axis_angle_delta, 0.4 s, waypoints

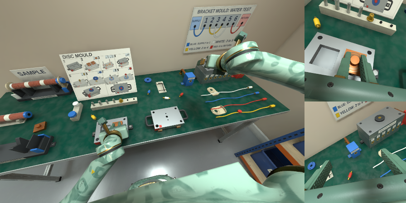R 529 -389 291, 76 -31 -56, -39 -92 -1, 110. L 426 118 67, 78 8 -62, 10 -99 0, 21. Base. Head -12 51. Camera 152 -16 560, 62 -13 -78, -21 -98 0

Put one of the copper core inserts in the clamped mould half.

right position: 0.0 0.0 0.0
left position: -0.1 0.0 -0.7; rotation: -0.07 -1.00 0.00 0.1; gripper: 0.0
